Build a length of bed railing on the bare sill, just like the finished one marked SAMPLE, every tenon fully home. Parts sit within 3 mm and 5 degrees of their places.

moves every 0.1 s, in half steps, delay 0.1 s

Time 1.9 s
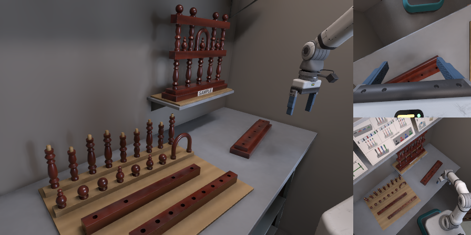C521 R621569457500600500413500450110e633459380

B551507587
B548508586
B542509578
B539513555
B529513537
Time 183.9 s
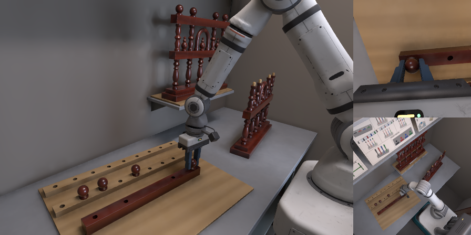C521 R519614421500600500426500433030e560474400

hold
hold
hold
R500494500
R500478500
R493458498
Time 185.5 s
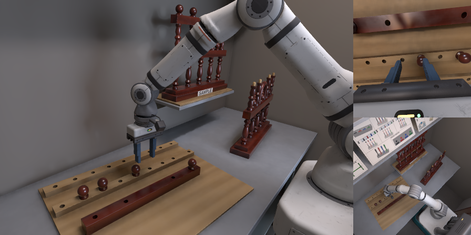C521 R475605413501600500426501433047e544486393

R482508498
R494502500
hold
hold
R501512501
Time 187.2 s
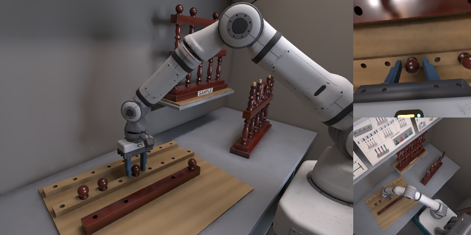C521 R470618413500600500426500433047e536496394

hold
R500498500500500500462
hold
hold
hold
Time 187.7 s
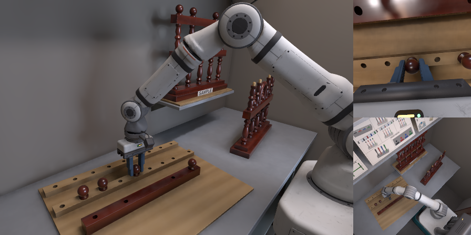C521 R470618413500600500426500433030e536496394

R500490500
R500472500
R503468500
R503480500
hold
hold
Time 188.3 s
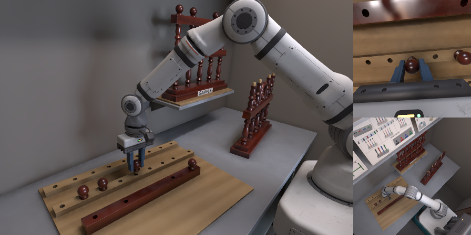C521 R470613413500600500426500433030e538493394

hold
R509490498
R522480494
R547474490
R570474485
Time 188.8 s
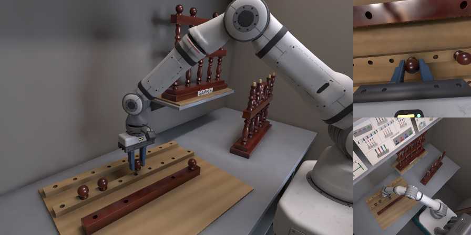C521 R472612412500600500426500433030e540491394

R590472481
R600470480
R595476480
R582484483
R559494488
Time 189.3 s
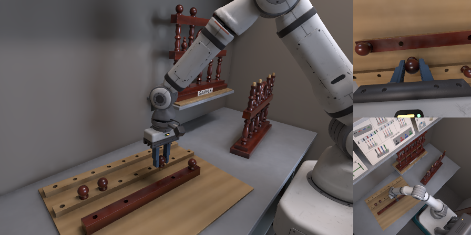C521 R493605408499600500426500433030e554477390

R539500492
R520502495
hold
hold
hold
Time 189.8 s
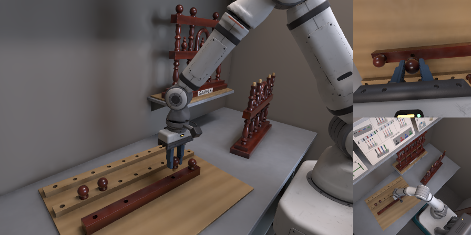C521 R503604406500600500426500433030e559473389

R497508500
R497516500
R497520500
R499522499
R499522499
R500524500
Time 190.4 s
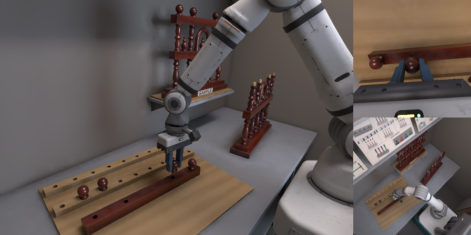C521 R502608406500600500426500433030e556475390

R500522500
R501522501
R500520500
R500518500
R500510500
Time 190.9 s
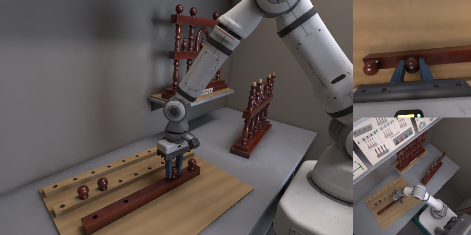C521 R502614406500600500426500433030e552478391

hold
R500506500
hold
R500500500
hold
hold
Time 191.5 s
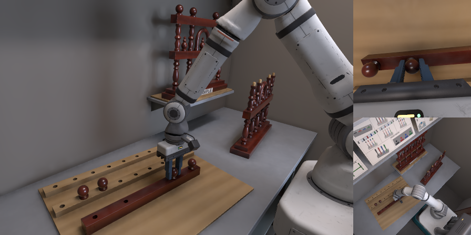C521 R502614406500600500426500433030e552478391

R500500500
R500500500500500500517
hold
hold
hold
hold
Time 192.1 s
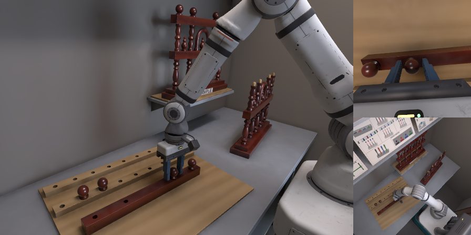C521 R502615406500600500426500433047e552478391

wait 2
R500488500
R500472500
R489452497
R474438492
R437444484
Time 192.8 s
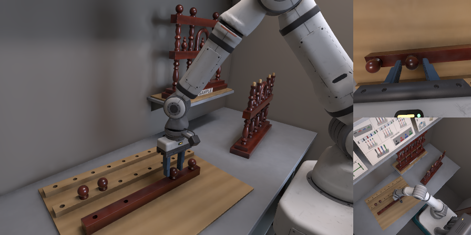C521 R501609406500600500426500433047e555476390

R404462476
R383488471
R376504469
R376514469
R376516469
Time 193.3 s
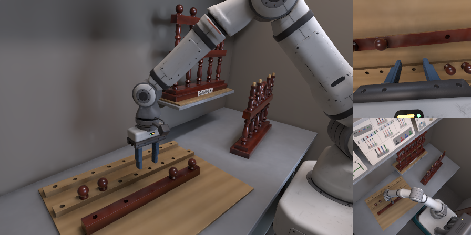C521 R477602400500600500426501433047e547482386

R387518473
R402518475
R427518482
R451518487
R476512494
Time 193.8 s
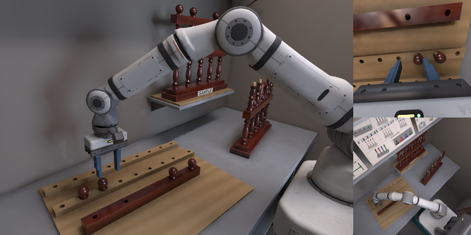C521 R451606393501600500426501433047e531501383

R493504498
hold
hold
R499512501
R497526503
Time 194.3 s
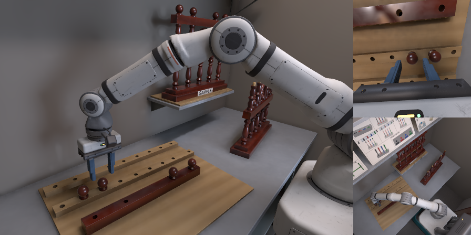C521 R448608392500600500426500433047e529504383

R497538503
R499542501
R501538501
R501528501
R500512500
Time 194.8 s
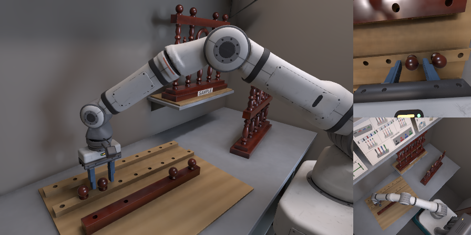C521 R447616393500600500426500433047e526509383

hold
hold
R501500499
R501500499500500500460
R500500500500500500460
R500500500500500500460
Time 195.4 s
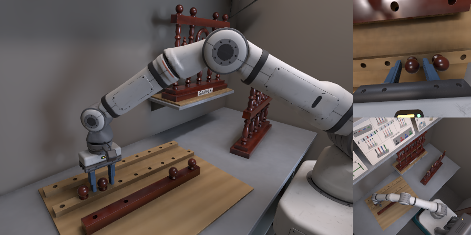C521 R447618393500600500426500433047e526510383

R501500501500500500462
hold
hold
R500496500
R500480500
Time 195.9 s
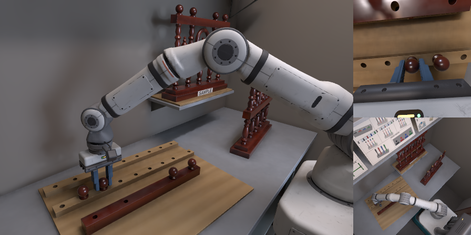C521 R447618393500600500426500433030e526510383

R500466500
R501472499
hold
hold
hold
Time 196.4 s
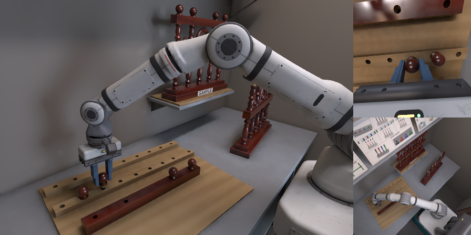C521 R447613393500600500426500433030e527507383

R509488492
R522476483
R546464464
R566464448
R577466439
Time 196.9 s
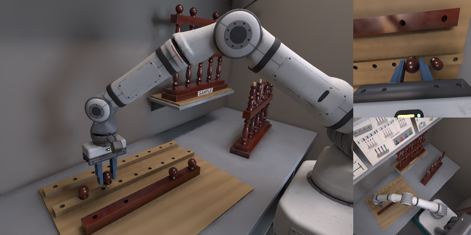C521 R454608388500600500426500433030e531501381

R575472440
R559484455499500499500
R540496470
R519502485
hold
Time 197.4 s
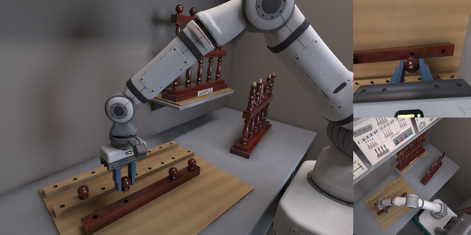C521 R468604376500600500426500433030e541487375

hold
hold
R499506501
R499514501
R497520500
R499522499
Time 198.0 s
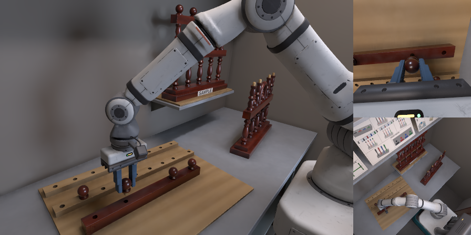C521 R469605376500600500426500433030e540487374

R500522500
R500524500
R500522500
R500520500
R500520500
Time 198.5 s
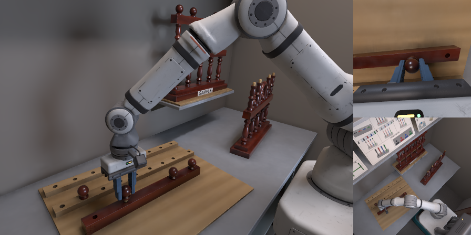C521 R468611376500600500426500433030e538490374

R500520500
R500512500
hold
hold
R500500500
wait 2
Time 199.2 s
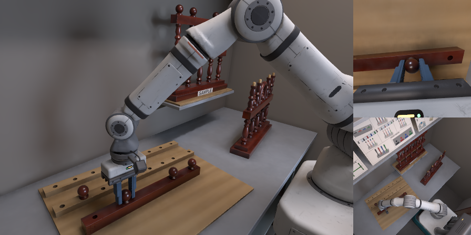C521 R468615376500600500426500433030e536492374

hold
R500500500500500500517
hold
hold
hold
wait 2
